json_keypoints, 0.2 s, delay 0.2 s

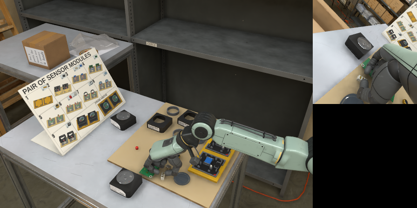R 665 32 23, 3 0 -100, 99 12 3, 6, tips 22 38 128, 24 74 131, 8 53 89, -13 48 80. Base. Camera 416 696 829, 30 -76 -58, -94 -34 -3
{"arm": {"points": [660.9, 32.0, 142.6, 651.9, 30.9, 22.3, 677.8, 33.9, 23.1], "thumb": [22.3, 38.2, 128.5], "index": [23.9, 74.3, 130.9], "middle": [8.0, 52.6, 89.3], "ring": [-13.4, 48.3, 79.5]}, "base": [0.0, 0.0, 0.000]}

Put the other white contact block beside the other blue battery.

{"arm": {"points": [661.0, 31.4, 134.7, 652.0, 30.5, 14.3, 678.0, 33.6, 15.2], "thumb": [22.8, 38.2, 128.5], "index": [23.9, 74.4, 130.8], "middle": [8.0, 52.4, 89.1], "ring": [-13.5, 48.9, 79.2]}}
